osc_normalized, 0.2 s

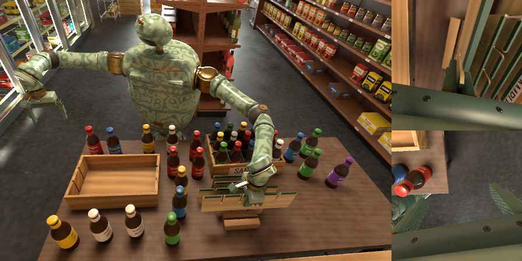R 444 -384 269, 0 1 -100, 50 -87 -1, 110. L 537 517 166, 0 -1 -100, -94 -34 1, 4. Base. Camera 1008 396 898, -73 -15 -66, -26 96 6

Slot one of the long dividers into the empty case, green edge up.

[0.000, 0.000, 0.000, 0.000, 0.000, 0.000, -1.00, -0.001, -0.006, 0.048, 0.000, 0.000, 0.000, 0.99, 0.000, 0.000, 0.000]
